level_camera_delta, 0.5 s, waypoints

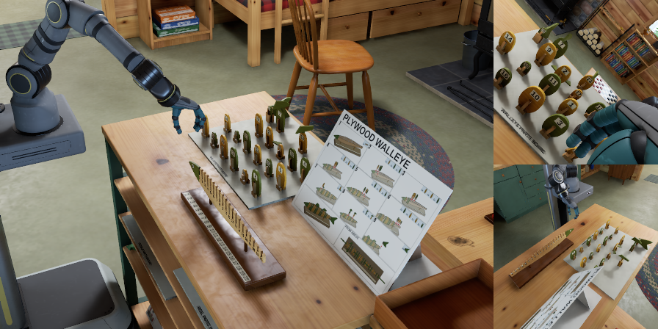R -162 877 1575, -1 100 0, 90 0 43, 35, tips 13 15 104, 18 63 105, 3 63 105. Base. Camera 1059, 0 53 85, 100 0 0

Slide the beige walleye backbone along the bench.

R532562447500500499501t500500500i500501500m500501500 B501500500
